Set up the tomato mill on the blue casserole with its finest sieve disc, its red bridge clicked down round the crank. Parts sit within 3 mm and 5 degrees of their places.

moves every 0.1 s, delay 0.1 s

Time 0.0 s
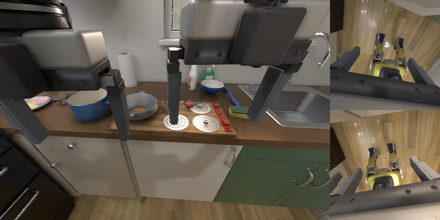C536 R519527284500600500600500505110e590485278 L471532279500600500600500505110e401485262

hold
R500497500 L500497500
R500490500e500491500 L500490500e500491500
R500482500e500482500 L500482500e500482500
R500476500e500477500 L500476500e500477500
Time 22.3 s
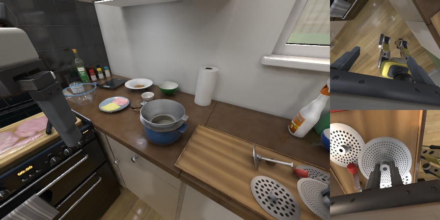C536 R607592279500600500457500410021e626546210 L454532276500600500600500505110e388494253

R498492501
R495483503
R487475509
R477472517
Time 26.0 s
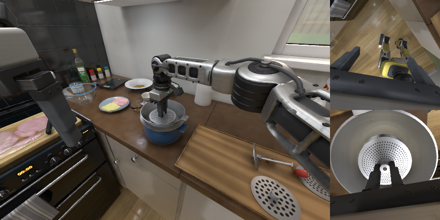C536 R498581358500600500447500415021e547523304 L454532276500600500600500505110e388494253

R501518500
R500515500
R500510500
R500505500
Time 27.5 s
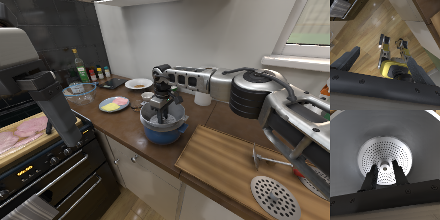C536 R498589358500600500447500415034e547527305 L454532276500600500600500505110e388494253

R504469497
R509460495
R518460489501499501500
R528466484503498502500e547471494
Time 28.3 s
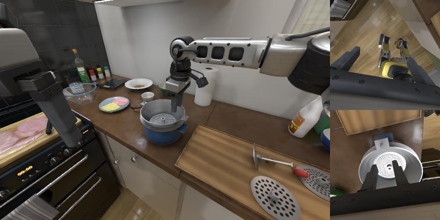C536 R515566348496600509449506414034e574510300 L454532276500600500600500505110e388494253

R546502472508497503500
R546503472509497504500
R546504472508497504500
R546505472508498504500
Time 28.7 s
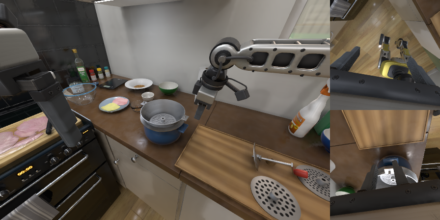C536 R534566337490597522453515413034e601511286 L454532276500600500600500505110e388494253

R546505473508498504500
R546505473508498504500
R546505474508498504500
R547506474507499504500
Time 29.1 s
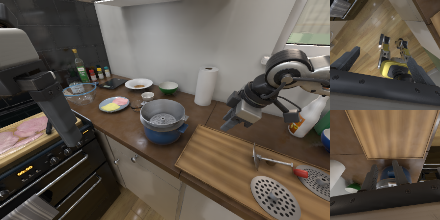C536 R554567325483593533454523414034e622520264 L454532276500600500600500505110e388494253

R547506473507499504500
R547507474508499504500
R547508474508499504500e500538426
R547509474507499505500e491538429
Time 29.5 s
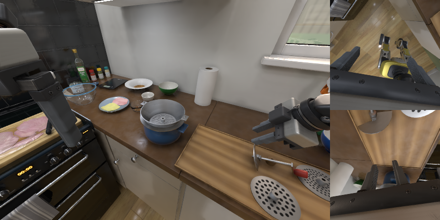C536 R574570314477587544454530416034e631534234 L454532276500600500600500505110e388494253

R546511475507499505500e483536436
R547513476507499505500e478531444
R546515479507499505500e477525454
R543519482506500505500e479520466
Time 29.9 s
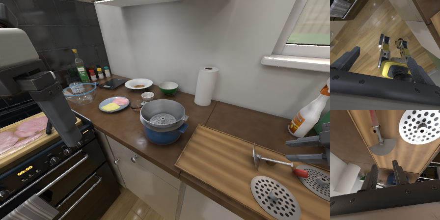C536 R594574303470579553453536419034e624550206 L454532276500600500600500505110e388494253

R534522489504500503500e486513480
R523523496e493508492
R510521503
R502517507
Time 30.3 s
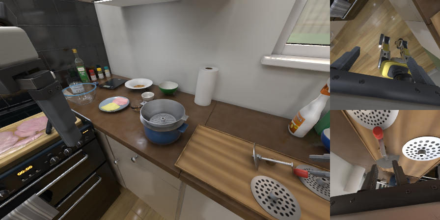C536 R608583298465574557451538421034e618556196 L454532276500600500600500505110e388494253

R499510505
hold
hold
hold
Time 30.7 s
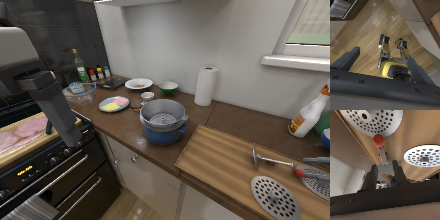C536 R609588300466574557452538421034e619556197 L454532276500600500600500505110e388494253

R498506506
R495513512500499500500
R492519516
R490522518e507501515
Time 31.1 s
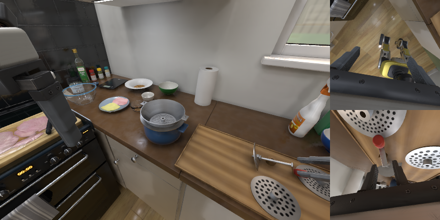C536 R607591303465574557452538421034e620555199 L454532276500600500600500505110e388494253

R491519515
R494513511
R497506505
R499502501
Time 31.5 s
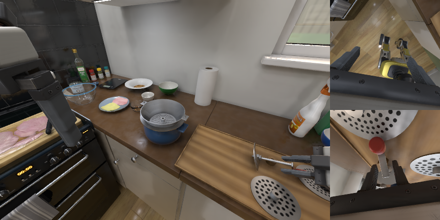C536 R604599309465575557452538421034e622555205 L454532276500600500600500505110e388494253

hold
R500500500500500500466
R500500500
hold
hold
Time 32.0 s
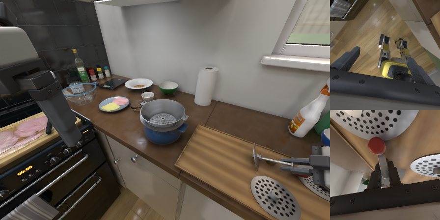C536 R604599309465574557452538421013e623555205 L454532276500600500600500505110e388494253

hold
hold
R500492500
R499482500
R498467501e501498501
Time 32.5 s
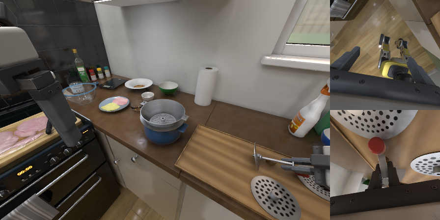C536 R604597309465575557452538421013e623554205 L454532276500600500600500505110e388494253

R496456502500499499500e503497505
R490450504499496497500e508490515
R483451507496491495500e513484528
R475455510494488492500
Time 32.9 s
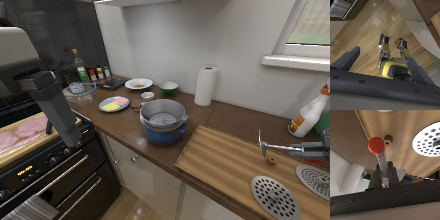C536 R601578310466577554457538418013e624552208 L454532276500600500600500505110e388494253

R470458513494486490500
R464464515494485489500
R462469518495485489500
R459474519495486489500
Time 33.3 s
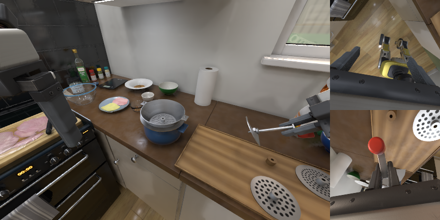C536 R587562316468586539481535408013e630540227 L454532276500600500600500505110e388494253

R457477520495486489500
R455481521496486488500
R454483522497486488500e476458555
R454486522497487488500
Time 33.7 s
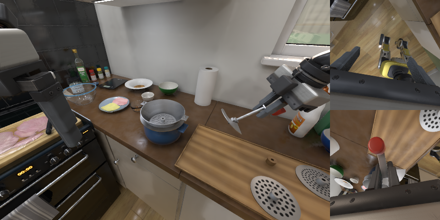C536 R569553324477593527506529405013e627522252 L454532276500600500600500505110e388494253

R454487523498487488500
R453490523498487488500
R454491524499487487500
R453492524499488487500e447476539
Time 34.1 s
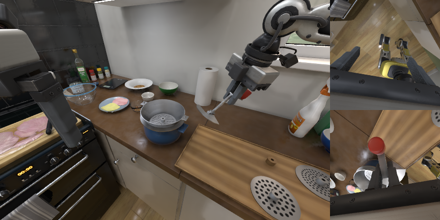C536 R549548334490597520529522407013e611507274 L454532276500600500600500505110e388494253

R453493524500488487500e443479534
R453495524501488487500e440485530
R453497525501488487500e438491526
R453500525502488488500e436496522
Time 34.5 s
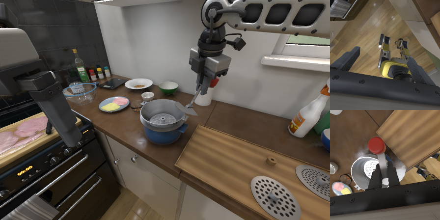C536 R529545345506598519549514414013e587498289 L454532276500600500600500505110e388494253

R453504525502489488500e435501517
R455510525503489488500e435507513
R458516524504489488500
R467524520504490489500
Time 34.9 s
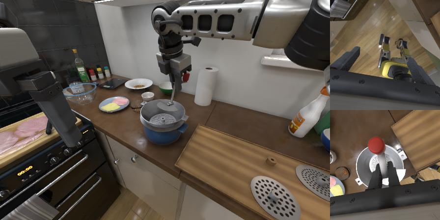C536 R510548355520595524564506423013e559499297 L454532276500600500600500505110e388494253

R476529514504492491500
R488527509503495494500
R495521504502497496500
R499511502
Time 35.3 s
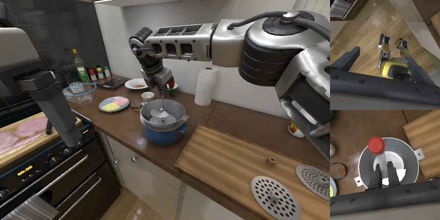C536 R501559360529591530572500430013e543506299 L454532276500600500600500505110e388494253

R500504500
hold
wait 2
R500502500
R501504500
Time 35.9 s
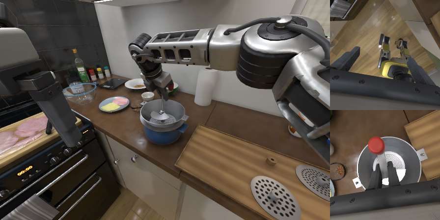C536 R501561361529590531572500431013e542508300 L454532276500600500600500505110e388494253

R501506500
R501505500
R500505499
R500505500
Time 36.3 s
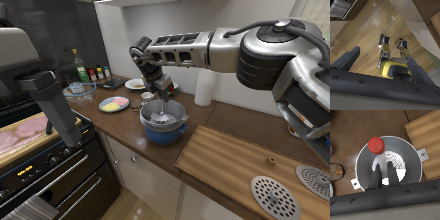C536 R501563361529590531572500431013e542508300 L454532276500600500600500505110e388494253

R500506500
R500506500
R500505499
R500505500
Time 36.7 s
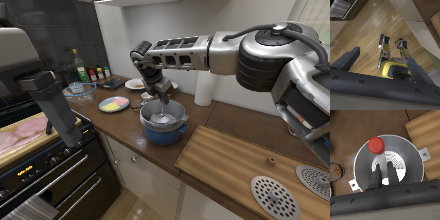C536 R501566361529590531572500431013e543509300 L454532276500600500600500505110e388494253

R500505500
R500506500
R500504500
R500502500
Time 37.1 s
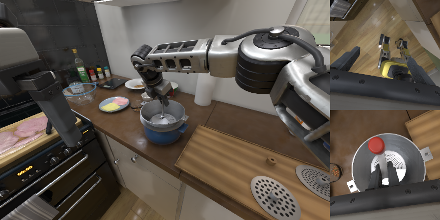C536 R501568361529590531572500431013e543511301 L454532276500600500600500505110e388494253

hold
hold
R500500500500500500523
hold
hold
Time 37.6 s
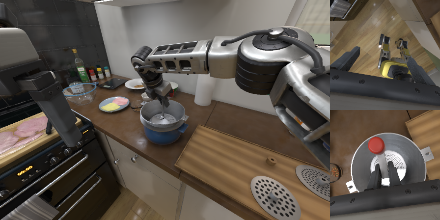C536 R501569361529590531572500431031e543511301 L454532276500600500600500505110e388494253

hold
hold
hold
R497493497
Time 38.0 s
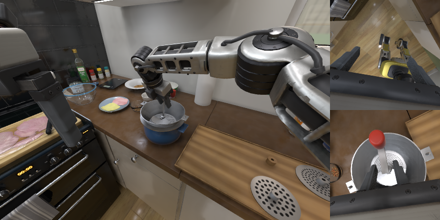C536 R501569361529590531572500431036e543511301 L454532276500600500600500505110e388494253

R495485494
R493476491499499501500
R496473488
R505475484499499501500
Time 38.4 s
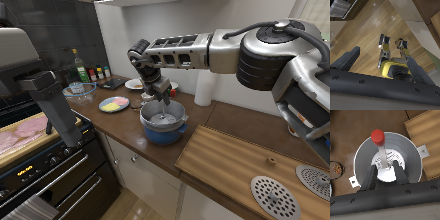C536 R499563358529591531573500431036e542508300 L454532276500600500600500505110e388494253

R517481480498499502500
R531489476497499503500
R542495474497499503500
R547501474497498502500
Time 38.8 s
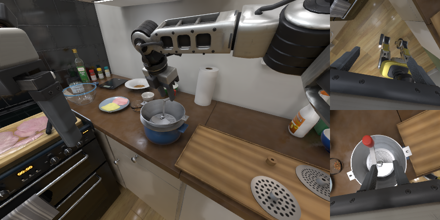C536 R506555350526592529574501432036e554500298 L454532276500600500600500505110e388494253

R548505475496498502500e556494487
R549508475496498503500e555499484
R550510476496498503500e555504481
R549511477496498503500e552509479
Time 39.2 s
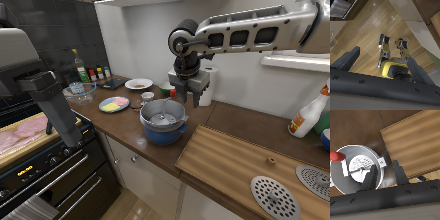C536 R526556339521594526576501435036e579498293 L454532276500600500600500505110e388494253

R549511478496498502500e549511476
R549513478496498502500e547514473
R549513478496498502500
R549512479496499502500
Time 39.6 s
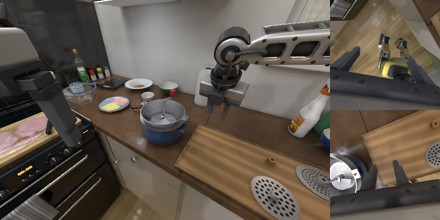C536 R547561330516596522578501437036e601502282 L454532276500600500600500505110e388494253

R549512479496499502500
R549513478496498502500
R549513478496498502500
R549513478496498503500
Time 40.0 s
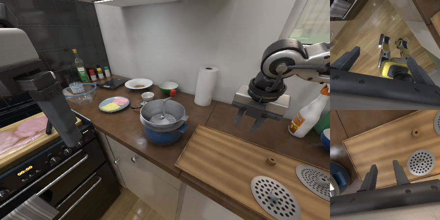C536 R568566320512598517579501439036e618513267 L454532276500600500600500505110e388494253

R549512479496498502500
R549512478496498502500
R549513479497498502500
R549513479497498502500
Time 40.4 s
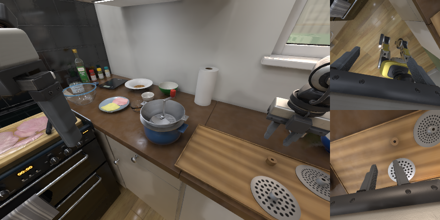C536 R589572311508599512581500442036e628526248 L454532276500600500600500505110e388494253

R549513478496498502500
R548514478496498502500e500526467
R548514479496498502500e498526472
R548514479496498502500
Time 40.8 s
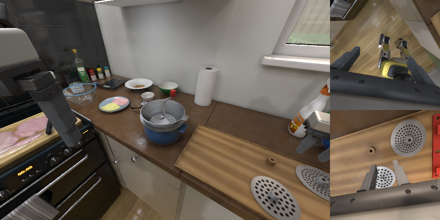C536 R610577302504600507583501444036e631538231 L454532276500600500600500505110e388494253

R548515479496498501500
R548516478496498501500
R548516479497499501500
R546516481
